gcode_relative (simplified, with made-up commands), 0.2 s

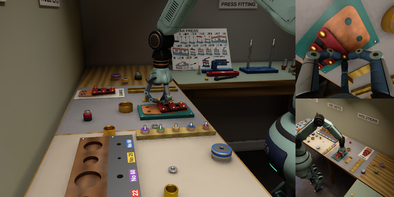R 409 -274 29, 0 0 -100, 60 -80 0, 18, tips 0 -17 132, 14 9 132, -15 8 132. Base. Camera 336 659 379, 12 -93 -33, -99 -13 0

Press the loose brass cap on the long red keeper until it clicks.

G91 G1 X-0.1 Y0.0 Z2.5 A0.0 B0.2 C0.0 S19.6
